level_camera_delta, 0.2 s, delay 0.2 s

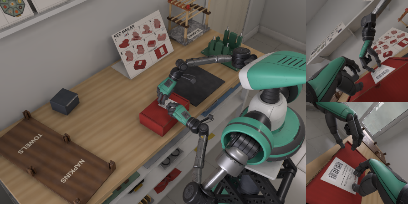R 68 1235 1223, -14 99 7, -66 -4 -75, 25, tips 11 27 124, 23 66 125, 6 67 125, -10 40 66, -21 40 59. L 97 1206 1113, -58 61 54, 42 79 -44, 30, tips 15 -24 124, 24 -69 125, 7 -69 125, -10 -40 66, -22 -39 60. Base. Camera 1330, 0 71 70, 100 0 0

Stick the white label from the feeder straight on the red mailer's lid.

R533507477500500499490t504507501i500495500m500495500r501500500l499500500 L406480459488525490499t500500500i500500500m500500500r500500500l500499500 B500500500
